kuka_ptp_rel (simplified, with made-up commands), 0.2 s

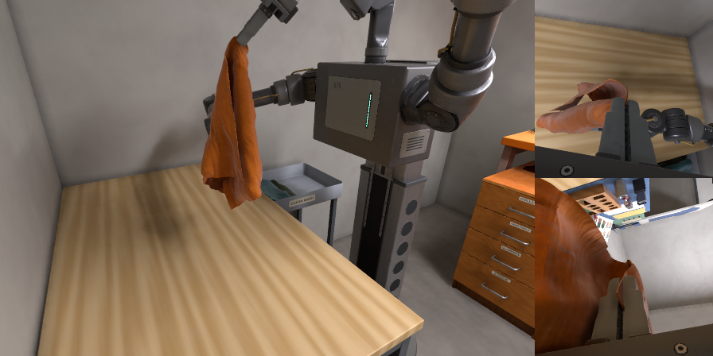R joints 76 30 -89 107 -11 3 75, 518 73 1037, 11 97 -21, -99 11 -1, 2. L joints 143 27 -93 104 -66 18 -10, 519 71 1345, 55 -41 -73, -31 -91 28, 2. Torso joints 716. Base. Camera 805 686 1320, -45 -80 -39, -87 49 0

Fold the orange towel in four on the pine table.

R: PTP_REL {A1 2.87, A2 1.49, A3 -1.45, A4 0.83, A5 -2.10, A6 1.21, A7 1.64}
R: GRIP(1.1)
L: PTP_REL {A1 -0.59, A2 0.83, A3 0.48, A4 -0.86, A5 -0.63, A6 2.17, A7 2.75}
L: GRIP(0.2)
